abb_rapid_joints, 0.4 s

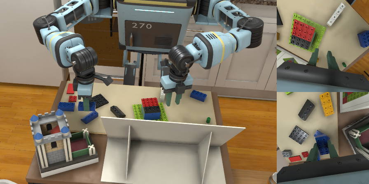R joints 110 36 -76 81 82 -98 -50, 590 -231 88, 1 0 -100, 100 8 1, 30. L joints 126 24 -100 89 99 -83 -94, 538 94 88, 0 -2 -100, -38 92 -2, 29. Torso joints 401. Base. Camera 1503 -31 956, -76 -1 -65, -6 100 5
T_ROB_R: MoveAbsJ [110.1,35.7,-76.4,81.2,82.4,-98.3,-50.1], vmax, fine, tool0;
T_ROB_R: g_MoveTo 30.4;
T_ROB_L: MoveAbsJ [125.7,23.9,-99.8,88.8,98.7,-83.0,-93.7], vmax, fine, tool0;
T_ROB_L: g_MoveTo 28.7;
Set_torso [401.3];
Set_base [0.0,0.0,0.0];

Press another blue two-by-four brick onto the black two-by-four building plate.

T_ROB_R: MoveAbsJ [111.8,22.1,-77.1,79.9,82.8,-99.9,-42.0], vmax, fine, tool0;
T_ROB_R: g_MoveTo 0.0;
T_ROB_L: MoveAbsJ [124.5,37.5,-102.4,91.4,96.4,-81.7,-91.6], vmax, fine, tool0;
Set_base [-0.1,0.1,0.0];
